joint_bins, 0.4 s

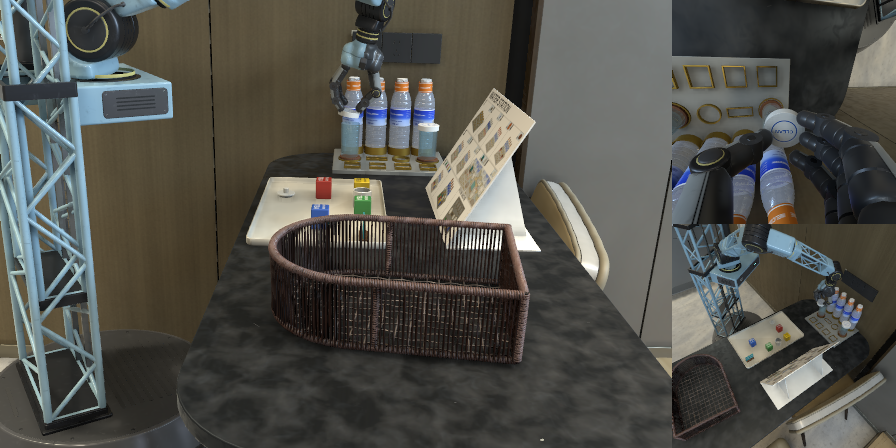R joints 37 55 55 95 -36 58 -117, 746 49 180, -10 21 -97, -80 56 20, 35, tips 0 -27 175, 30 25 178, 0 31 179, -30 19 177. Torso joints 508. Base. Camera -353 -1631 523, 50 80 -33, 85 -53 2

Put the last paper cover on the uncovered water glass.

118 135 125 117 126 130 127 33 128 127 129 128 129 129 128 128 128 128 128 128 128 128 128 128
